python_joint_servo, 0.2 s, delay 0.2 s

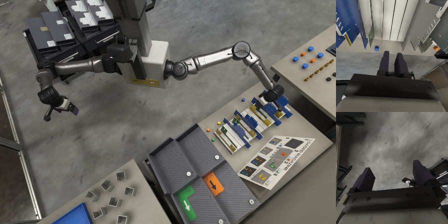R joints 113 68 -86 113 108 -109 49, 419 -361 451, 0 0 -100, 0 -100 0, 94. L joints 62 119 -97 76 118 -73 -8, 62 790 206, -4 -18 -98, 69 -71 11, 17. Torso joints 262. Base. Camera 774 389 1385, -42 -16 -89, -20 98 -8
right.servo_j([1.970, 1.184, -1.508, 1.974, 1.892, -1.902, 0.849])
right.gripper.move(0.094)
left.servo_j([1.083, 2.084, -1.699, 1.325, 2.066, -1.274, -0.142])
left.gripper.move(0.017)
torso.move(0.262)
base.move(0.000, 0.000, 0.000)

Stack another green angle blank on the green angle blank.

left.servo_j([1.155, 2.027, -1.918, 1.141, 2.080, -1.199, -0.278])
